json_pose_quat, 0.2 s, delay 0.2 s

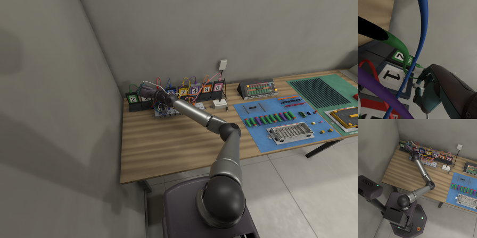R 758 222 172, 97 21 -14, -18 97 18, 0, tips 14 36 105, 19 56 109, 7 46 62, -10 43 56, -22 42 51. Base. Camera 16 139 765, 60 -12 -79, -19 -98 0
{"arm": {"position": [0.758, 0.222, 0.172], "rotation": [0.643, -0.011, 0.755, 0.127], "gripper": 0.000, "thumb": [0.014, 0.036, 0.105], "index": [0.019, 0.056, 0.109], "middle": [0.007, 0.046, 0.062], "ring": [-0.010, 0.043, 0.056], "little": [-0.022, 0.042, 0.051]}, "base": [0.000, 0.000, 0.000]}

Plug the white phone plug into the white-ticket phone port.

{"arm": {"position": [0.758, 0.222, 0.168], "thumb": [0.021, 0.058, 0.091], "index": [0.023, 0.034, 0.092], "little": [-0.022, 0.043, 0.050]}}
